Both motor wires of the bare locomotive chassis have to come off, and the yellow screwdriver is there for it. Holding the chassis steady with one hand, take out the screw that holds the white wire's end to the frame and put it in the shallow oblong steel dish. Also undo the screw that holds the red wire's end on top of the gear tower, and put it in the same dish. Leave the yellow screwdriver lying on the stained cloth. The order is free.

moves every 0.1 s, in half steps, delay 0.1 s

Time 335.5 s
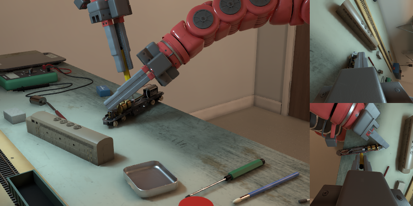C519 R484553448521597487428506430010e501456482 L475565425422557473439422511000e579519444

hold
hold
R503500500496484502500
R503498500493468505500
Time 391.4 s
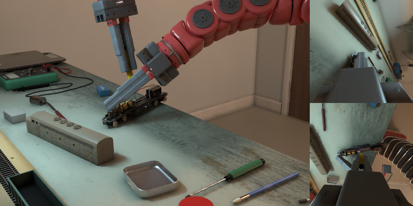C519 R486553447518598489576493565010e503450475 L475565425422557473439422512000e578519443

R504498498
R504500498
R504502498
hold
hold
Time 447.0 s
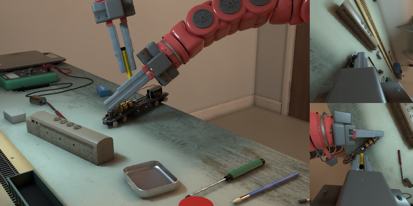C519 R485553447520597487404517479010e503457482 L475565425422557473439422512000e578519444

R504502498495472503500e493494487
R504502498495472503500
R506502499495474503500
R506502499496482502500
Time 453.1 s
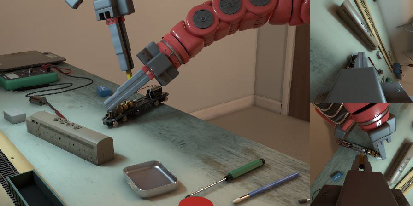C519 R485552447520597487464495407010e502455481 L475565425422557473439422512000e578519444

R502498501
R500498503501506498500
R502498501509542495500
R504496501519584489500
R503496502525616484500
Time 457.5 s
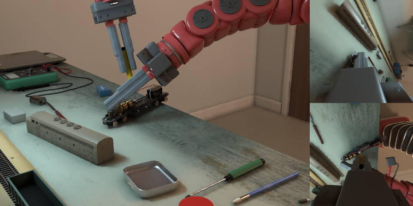C519 R485553447521597487592485537010e501450475 L475565425422557473439422512000e578519444

R505500497496476505500e504516508
R504502498495474503500
R504502498495474503500
R506502499492474504500
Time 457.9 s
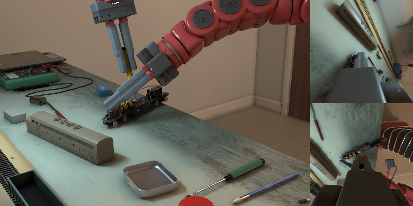C519 R486553447520597488588487547010e501451477 L475565425422557473439422512000e578519444

R507500498493474505500
R507500498493474505500
R505502497495472503500
R504502498493474502500
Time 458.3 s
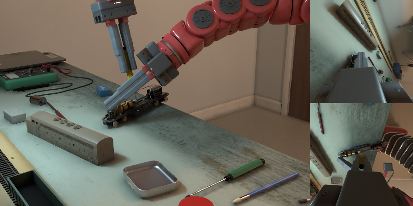C519 R486553447520597487580491559010e502453478 L475565425422557473439422512000e578519444

R503502500494482501500
hold
hold
hold
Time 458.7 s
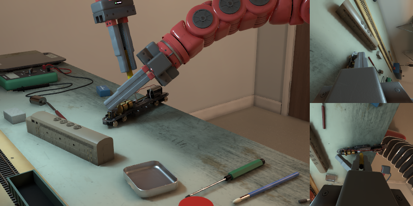C519 R486553447520597487573494568010e502454480 L475565425422557473439422512000e578519444

hold
R502502497499492502500
R504500495498484503500
R502502497495478503500
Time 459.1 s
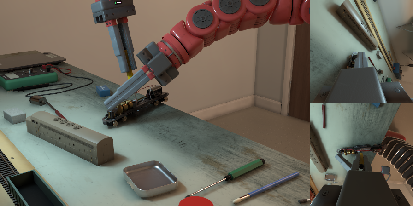C519 R486553447521597487571494570010e502454480 L475565425422557473439422512000e578519444

R502502497495476503500
R502502497495476503500
R502502497495476503500
R505500497493476505500
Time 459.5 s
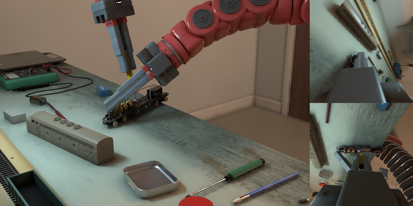C519 R485553447521597488560497580010e502455480 L475565425422557473439422512000e578519444

R505502497495478503500
R506502499496484502500
R506502499497490500500
hold
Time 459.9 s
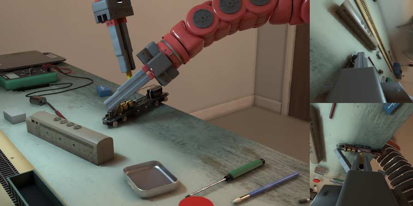C519 R485553447520597488553500585010e503456481 L475565425422557473439422512000e578519444

hold
hold
R505500497500496500500
R507500498499492502500
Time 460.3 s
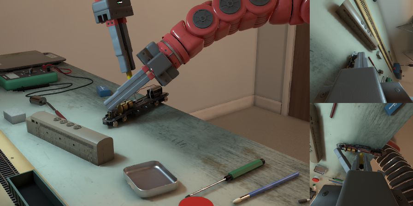C519 R485553447520597487552501586010e503456481 L475565425422557473439422512000e578519444

R506502499497488500500
R507500501496486502500
R506502499497486500500
R506502499497486500500
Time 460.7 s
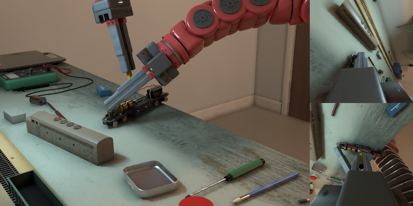C519 R486553447520597487545503589010e503456482 L475565425422557473439422512000e578519444

R506502499497486500500e493496489
R506502499497486500500
R507500498499490502500
hold
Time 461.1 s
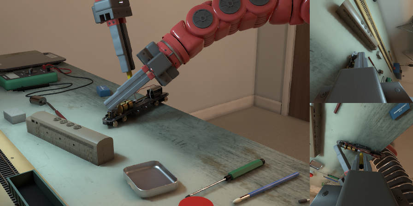C519 R486553447520597487540504592010e503456481 L475565425422557473439422512000e578519444

hold
hold
R506502499498494499500
R507502501497492500500
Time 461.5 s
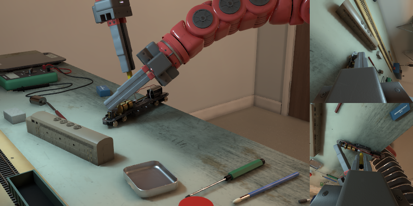C519 R486553447520597487538504592010e503455481 L475565425422557473439422512000e578519444

R507502498497488500500
R507500498499488502500
R508500499499488502500
R508502499497488500500
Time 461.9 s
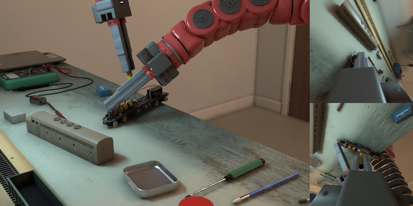C519 R486553447520597487533506594010e503456481 L475565425422557473439422512000e578519444

hold
R506502499
hold
hold
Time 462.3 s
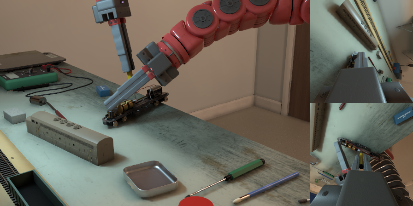C519 R486553447520597487529507596010e503456482 L475565425422557473439422512000e578519444

hold
R506500499501504498500
R505496497504510498500
hold
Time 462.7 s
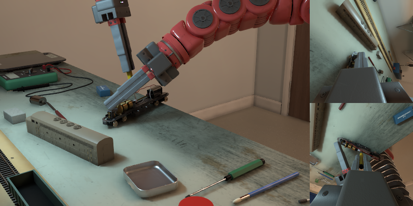C519 R486553447520597487530507595010e503456482 L475565425422557473439422512000e578519444

hold
hold
hold
hold
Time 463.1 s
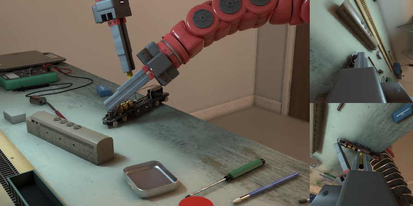C519 R486553447520597488533505594010e503455481 L475565425422557473439422512000e578519444

hold
hold
hold
hold
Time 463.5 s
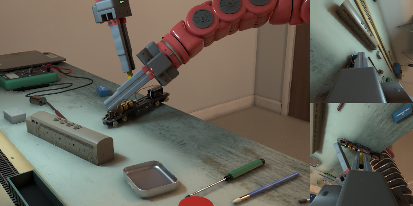C519 R486553447520597488533505594010e503455481 L475565425422557473439422512000e579519444

hold
hold
R503498500
R504500501
hold
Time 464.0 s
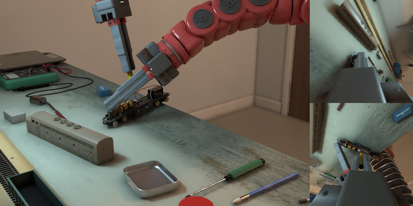C519 R486553447520597488533505594010e503455481 L475565425422557473439422512000e578519444

R506502499
hold
hold
R503502500501506498500
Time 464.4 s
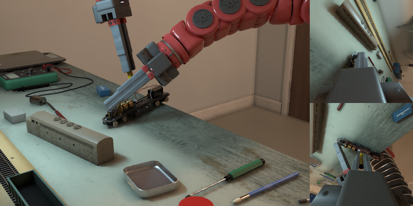C519 R486553447520597487533505594010e503455481 L475565425422557473439422512000e578519444

R503502500502512497500
R504502501502518497500
R506502499504520498500
R506502499504520498500
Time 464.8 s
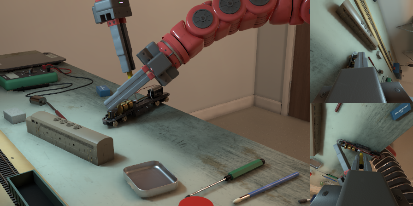C519 R486553447520597487539504592010e502455481 L475565425422557473439422512000e578519444

R504502498505520497500
hold
hold
hold
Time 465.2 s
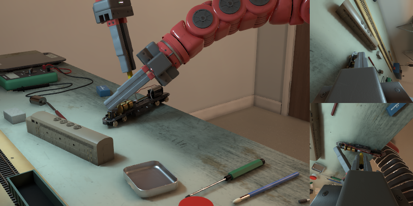C519 R486553447520597487548502588010e502454480 L475565425422557473439422512000e578519444

hold
hold
R504502498500496500500
R506502499499492502500
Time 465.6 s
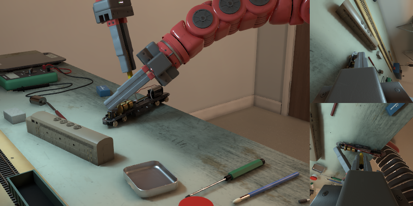C519 R486553447520597487548502588010e502454480 L475565425422557473439422512000e578519444

R504502498499488502500
R504502501496486502500
R504502498497484500500
R504502498496484502500
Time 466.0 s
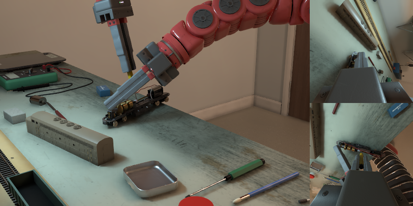C519 R486553447520597487543503590010e503454480 L475565425422557473439422512000e578519444

R502502497499484502500
R504502498498486503500
R504502498496486502500
R504502498496486502500
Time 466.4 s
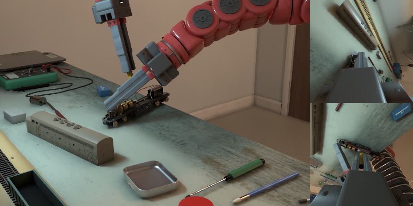C519 R486553447520597488535505594010e502455480 L475565425422557473439422512000e578519444

hold
R504502498
hold
hold
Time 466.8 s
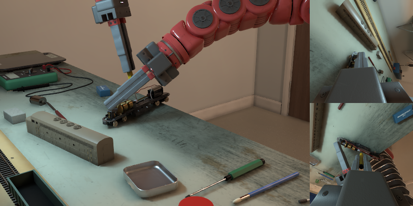C519 R486553447521597487530506595010e503456481 L475565425422557473439422512000e578519444

R504502498499490502500
R504502498496482502500
R504502498495474503500
R506502499493472505500e499498494
R506502499493472505500
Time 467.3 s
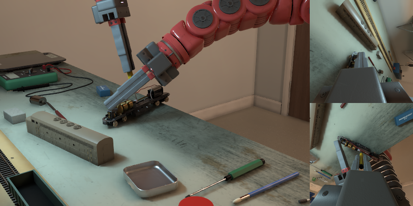C519 R486553447521597488523508597010e503456481 L475565425422557473439422512000e578519444

R504502498495472503500
R504502498493472502500
R502502497493470502500
R504502498492470504500e499504502
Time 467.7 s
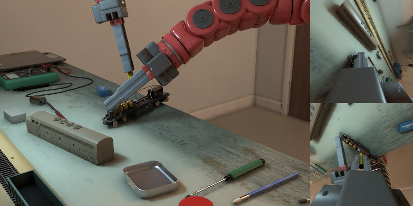C519 R486553447520597488507511599010e503456481 L475565425422557473439422512000e578519444

R504502498493470505500
R504502498493472505500e496498492
R502502497495472503500
R505502497495472503500
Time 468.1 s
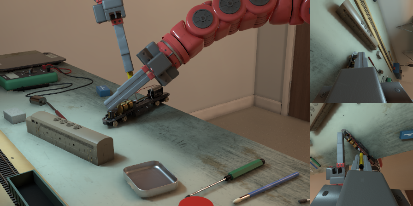C519 R486553447520597487490515598010e503456481 L475565425422557473439422512000e578519444

R504500495495470503500
R505500497493470505500
R504502498492472504500
R504502498493480502500e497502500
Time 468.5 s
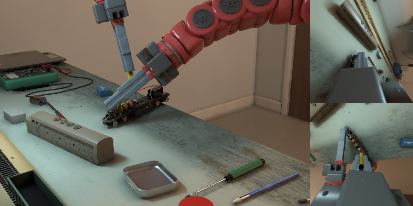C519 R486553447520597488474517595010e503456481 L475565425422557473439422512000e578519444

hold
hold
hold
hold
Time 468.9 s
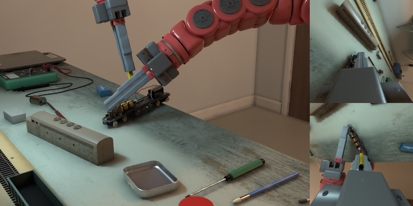C519 R486553447520597487466519592010e503456481 L475565425422557473439422512000e578519444

R502502497497490500500
R502500497496482502500
R502500497495474503500
R504500498493470505500e499496494
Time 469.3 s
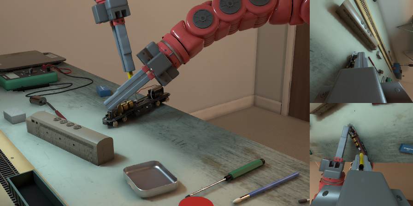C519 R486553447521597488462520591010e503456481 L475565425422557473439422512000e578519444

R504502498492470504500
R504500498492470504500
R504500498492470504500
R505500497493470505500
